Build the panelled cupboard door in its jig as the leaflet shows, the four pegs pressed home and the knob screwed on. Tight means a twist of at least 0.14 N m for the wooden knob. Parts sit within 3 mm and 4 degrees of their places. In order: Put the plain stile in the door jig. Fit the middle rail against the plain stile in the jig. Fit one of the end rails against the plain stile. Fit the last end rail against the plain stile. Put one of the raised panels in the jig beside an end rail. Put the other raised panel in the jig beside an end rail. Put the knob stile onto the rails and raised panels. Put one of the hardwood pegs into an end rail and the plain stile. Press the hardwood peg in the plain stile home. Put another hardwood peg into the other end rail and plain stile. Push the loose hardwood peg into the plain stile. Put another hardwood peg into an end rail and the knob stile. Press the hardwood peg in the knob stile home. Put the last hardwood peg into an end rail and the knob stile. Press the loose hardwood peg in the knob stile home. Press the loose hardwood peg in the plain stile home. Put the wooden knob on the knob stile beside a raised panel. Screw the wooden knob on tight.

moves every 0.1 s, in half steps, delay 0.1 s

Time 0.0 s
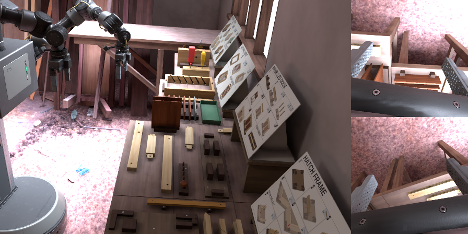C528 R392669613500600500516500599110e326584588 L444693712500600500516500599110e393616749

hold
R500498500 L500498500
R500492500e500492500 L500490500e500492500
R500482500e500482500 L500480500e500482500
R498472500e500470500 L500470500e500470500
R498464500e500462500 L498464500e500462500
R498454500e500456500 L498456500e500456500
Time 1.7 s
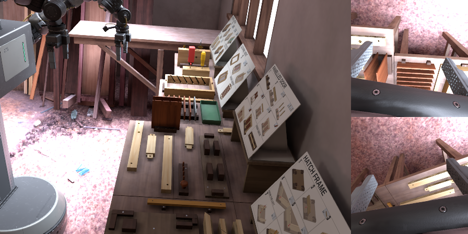C528 R392642613500600500516500599110e326559589 L444666712500600500516500599110e392591748

R500454500e498454500 L500454500e500454500
R500456500e500456500 L500456500e500456500
R500456500e500456500 L500456500e500456500
R500454500e500456500 L498456500e500456500
R500456500e500456500 L498456500e500456500
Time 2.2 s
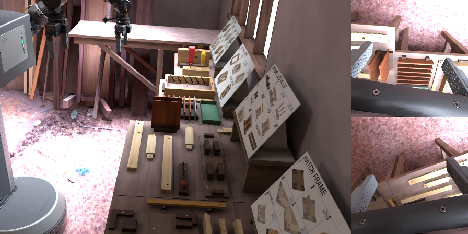C528 R392631613500600500516500599110e326547589 L444655713500600500516500599110e392579748

R498458500e500456500 L500458500e500458500
R498456500e500456500 L500456500e500456500
R500458500e500456498 L500458500e502458500
R500458500e502456500 L500456498e500456500
R500454500e500454500 L500454500e500454500
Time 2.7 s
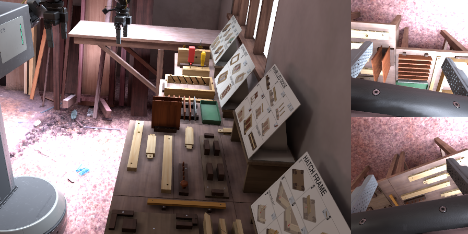C528 R392620613500600500516500599110e326536589 L444644713500600500516500599110e392569748

R500454498e500454500 L500454500e500454500
R500454500e500454500 L498456500e500456500
R498456500e500456500 L498456500e500456500
R500454500e500456500 L500454500e500456500
R500458500e500456500 L500456500e500456500
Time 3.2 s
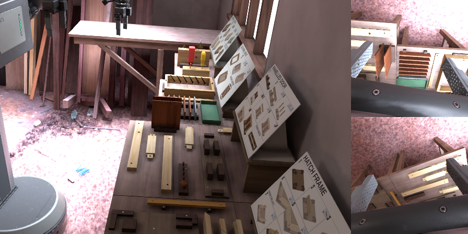C528 R392609613500600500516500599110e326525589 L444633712500600500516500599110e392557748

R500458500e502456500 L500458500e502456500
R500466500e504456498 L500466500e502460502
R500472500e506464498 L500474500e504468504
R500484500e504476498 L500482500e502480502
R498492500
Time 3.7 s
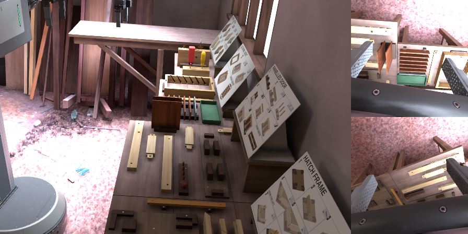C528 R392599613500600500516500599110e326515588 L444624712500600500516500599110e392547749

hold
R500498500
hold
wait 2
B501500498
B503500492
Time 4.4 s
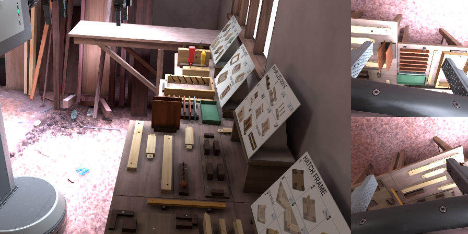C528 R392599613500600500516500599110e326514588 L444623712500600500516500599110e393546749

B507500482
B511500471
R502500494 L504500494 B515499462
R504502492 B519499453
B522499445
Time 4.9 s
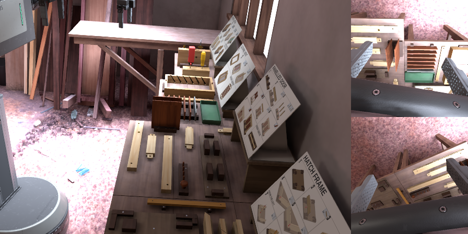C528 R391598606500600500523500597110e324514585 L450623701500600500523500597110e402546740

L500500496 B525499438
L500500496 B527498431
R498498498 B529498426
B531498422
B533497419
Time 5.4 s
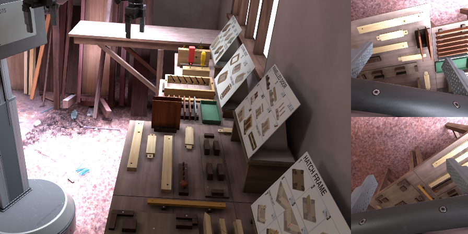C528 R387598581500600500545500590110e317514576 L467623660500600500544500590110e428546709

B534497415
B533497416
L498498498 B533497416
B533497417
B532497420
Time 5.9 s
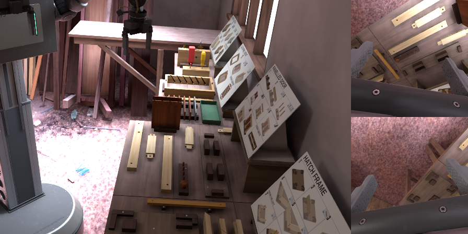C528 R373599551500600500570500572110e305514568 L473623602500600500569500572110e451546661

B531497424
R498500502 B530498427
B527498434
B524498438
B521498446
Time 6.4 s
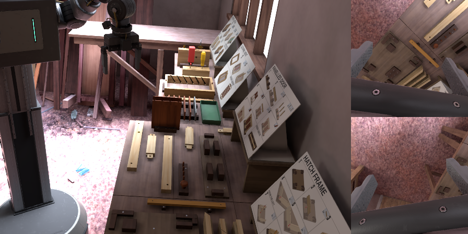C528 R353599528500600500586500550110e292514563 L463623550500600500586500551110e458546613

L498498506 B518499455
B515499463
R502498504 B511499472
B508499480
L502498504 B504499490
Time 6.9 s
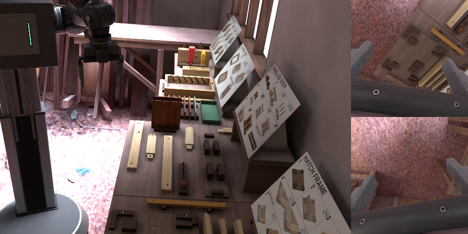C528 R339599518500600500593500536110e284514562 L451623523500600500593500537110e456546586

R502498504 L502498506 B503499501
B508499512
B516500524
R504502496 L504502498 B524500538
L510506492 B530501550
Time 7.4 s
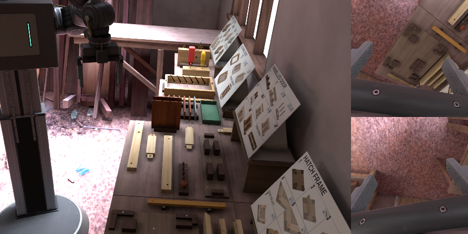C528 R341598516501600500593500537110e287514558 L453622523500600500593500537110e459546584

R510504490 B536502560
B542502571
R508500504 B546503575
L502500506 B551504582
B554505588
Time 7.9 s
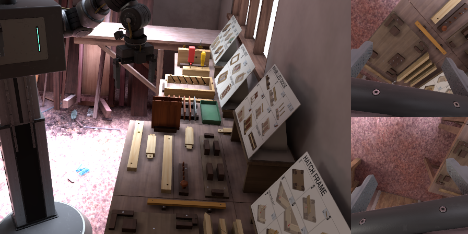C528 R374599501500600500584500555110e311514532 L482623530500600500583500555110e474546592

L506502500 B554505587
B555505587
B554505584
B552505581
B550505576
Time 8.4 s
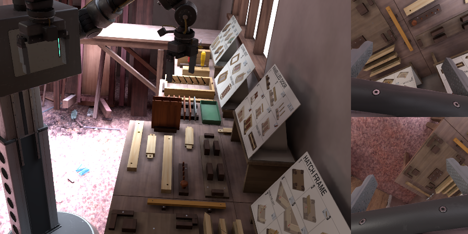C528 R425599493500600500563500578110e356514505 L520623554500600500563500578110e493546611

B546504569
R496498502 B542504561
B535503552
L496498498 B529502542
B523502531
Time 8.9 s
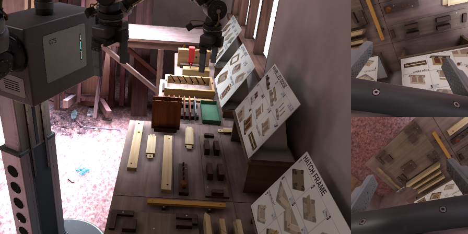C528 R467599499500600500542500591110e396514493 L544623581500600500542500591110e503546630

L492496498 B515502521
R492498498 L492496498 B508501511
R492498496 L494498496
hold
hold
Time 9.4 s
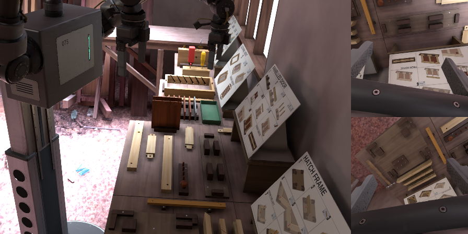C528 R478599502500600500536500593110e409514491 L549623588500600500536500593110e506546634

hold
hold
hold
hold
L498498500
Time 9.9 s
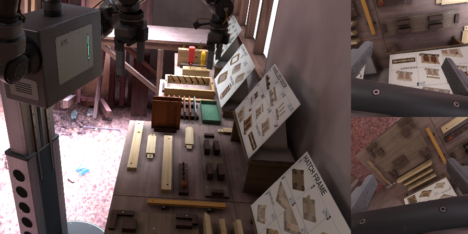C528 R478599502500600500536500593110e408514491 L549623589500600500535500594110e506546634

hold
hold
R504520510502506500460e517508481 B500500500
R513546521506512500460e540522460
R522582537510520502460e573544431
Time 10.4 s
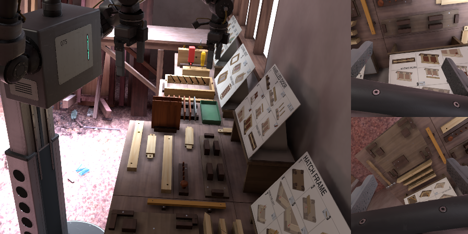C528 R477599502500600500536500593110e409514490 L549623589500600500535500594110e506546635

R528606547512526502460e601568416
R530622553514532503468e615582425
R530624553514532501500
R528624557514532503500
R529622561514532503500
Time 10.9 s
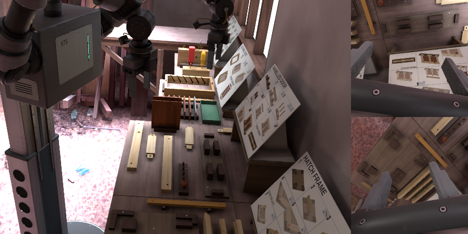C528 R484625514499599510557492582054e433530474 L549623588500600500535500594110e506546635

R529622561514532503500
R528624559514532505500
R530626555514532505500e585598513
R532626555514532505500e579604517
R532626557514530507500e574624507
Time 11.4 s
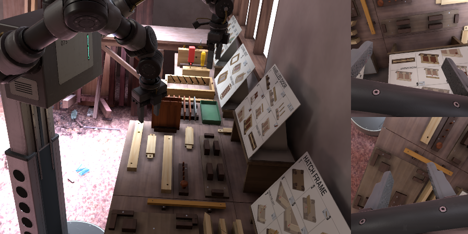C528 R492656528499598522577487562054e456552474 L549623589500600500535500594110e506546635

R530622557514530507500e566636503
R528622557514530507500e554632510
R530622555514530507500
R530624555514530509500
R530624555512530511500
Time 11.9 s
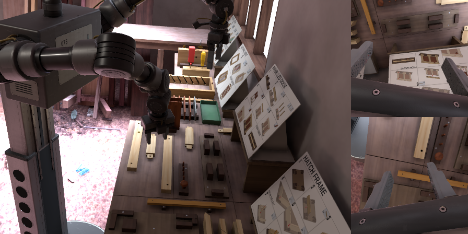C528 R499687542499594534592487538054e471583477 L549623589500600500535500594110e506546635

R530624555512530511500
R532624557512530511500
R532622555514528511500
R530616555514528511500e492634550
R524594541510522510500e486608545
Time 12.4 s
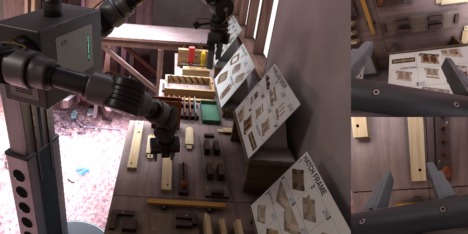C528 R507718556499589545599495512054e476616487 L549623589500600500535500594110e506546635

R517566529506516506500e488576539
R513534515504508502500
R504512506
hold
hold
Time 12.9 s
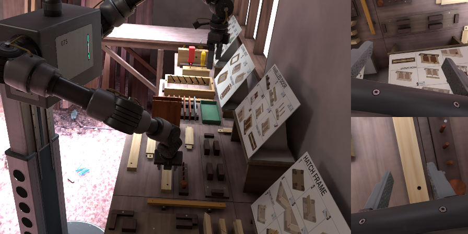C528 R511732563500587550600501500054e473633494 L549623589500600500535500594110e506546635

hold
R502514504
R502532510
R501552516e485550535
R503564518e480560545
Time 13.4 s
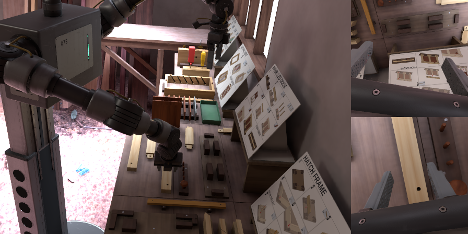C528 R511734563500587550600500500054e473635496 L549623589500600500535500594110e506546635

R501564516e480556549
R501554514498498498500e478544547
R500536510e483534535
R498524506e487526525
R500512502
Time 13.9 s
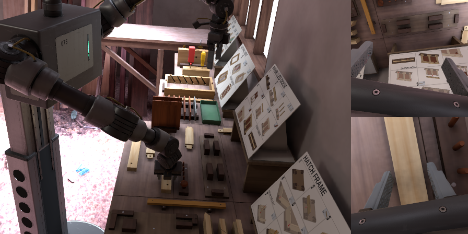C528 R511749567500587550600500501054e468648507 L549623589500600500535500594110e506546635

R500504500
hold
R500498500500500500460
R500500500500500500460
R500500500500500500460
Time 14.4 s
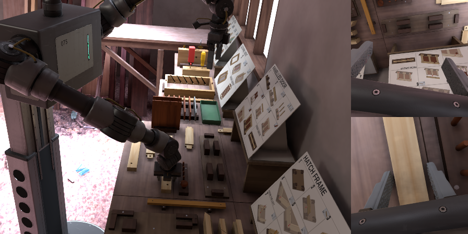C528 R511750568500587550600500501047e467649509 L549623589500600500535500594110e506546635

R500500500500500500460
R500500500500500500490
R500500500500500500490
R500500500500500500490
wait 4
R500482500 L488514489496512510460
R500460500 L475534475493528520460
R502430500502500498500 L456560458487550535460
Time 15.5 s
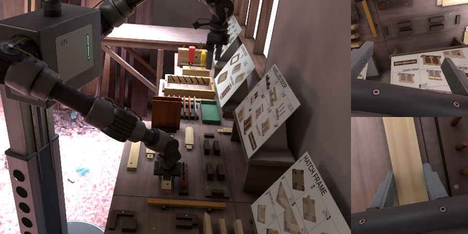C528 R511748568500587549600500501041e468649508 L547624588496600499540503592100e506547634

R502408492504500498500 L442578442480566547460
R503390478506498488500 L431588433470574553461
R506382460509494478500 L429590431462576554500
R510380446511492468500 L431586435454572550500
R511376435510490462500 L433582439452564548500
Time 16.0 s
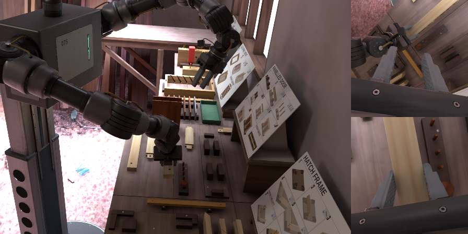C528 R512727564507586550600491502041e472633488 L534642575458590492572538557039e515561623

R511376433510490460500 L448564452458548538500
R511374433508490458500 L463544467467534525500
R511372431506492456500 L481520483481516513500
R509372432504492456500
R509376432502494458500 L498500500500500500500
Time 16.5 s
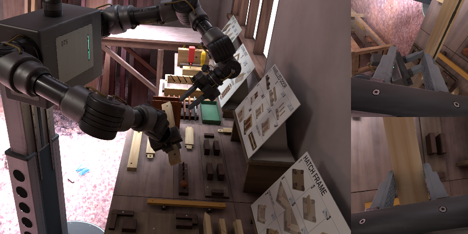C528 R515693545535575557588453508041e464615459 L523656564430570489570571511040e520577612

R511378435502494458500
R510400446501496466500e447458436
R508430460501498476500e464468459
R503466482502500488500
R502486496
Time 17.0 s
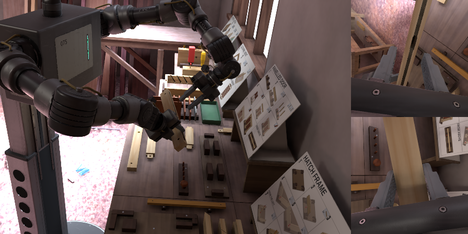C528 R517669531552562558570430512041e451603441 L522656564430571489570571511040e520577612

hold
R502500502502500500500
R500500500
hold
hold
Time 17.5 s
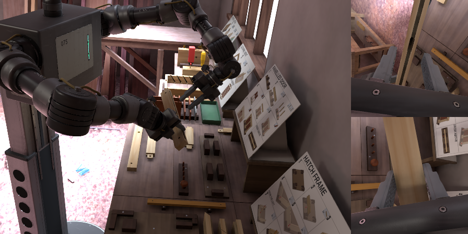C528 R517668531553562558570429512041e450602441 L523656564430571489570571512040e520577612

L490510498
R500500500502500500500 L478524497498500500500
L466538495e511522530
L460544494
R498498502 L460542492
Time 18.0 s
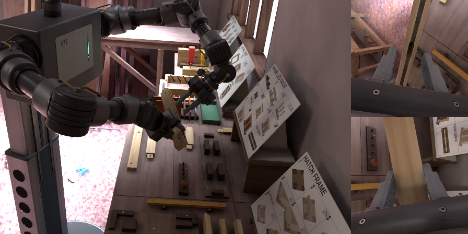C528 R518668531553561559570429512041e450603440 L519661563430571488570571511040e521580615

L466534493
L474526495
L482516497
L490510498
hold
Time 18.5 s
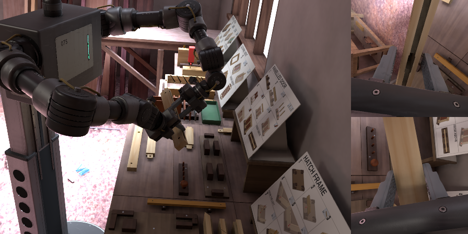C528 R517668531553561559570429512041e450603440 L511669562430571488570571511040e523586619

hold
L500498500500500500460
hold
hold
hold
hold
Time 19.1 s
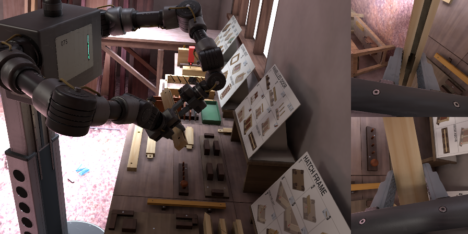C528 R517668531553561559570429512041e450603441 L511669562430571488570571511021e523586619

hold
hold
hold
R500500500500500500515
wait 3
R496496496
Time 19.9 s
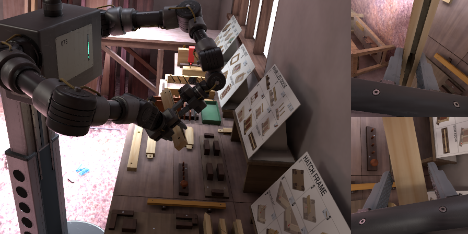C528 R517668531553561559570429512056e450602441 L511669562430571488570571511021e523586619

R492490490
R483480483
R475470473
R469464467 L506506506500500496500
R464462463 L517520515500502492500
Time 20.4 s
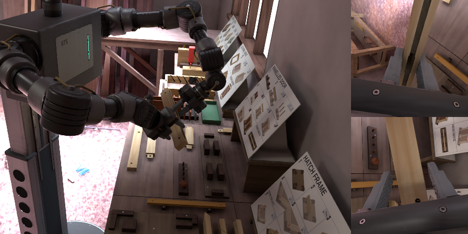C528 R515665528553561559569429511056e446600437 L511669562430571488570571511021e523586619

R471466467 L535542529501502484500
R479474477 L556566542501504476500
R487484487 L572582555501504470500e507536514
L579590561503506466500e509554520
L579590563503506466500e509556526
